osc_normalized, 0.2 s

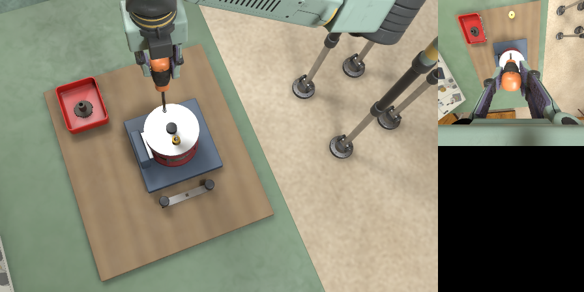R 813 31 1081, 0 0 -100, -97 25 0, 31. Base. Camera 941 377 1752, -21 -25 -95, -88 48 7

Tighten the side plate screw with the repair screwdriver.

[0.009, 0.001, -0.029, -0.001, 0.004, 0.347, 0.99, 0.000, 0.000, 0.000]
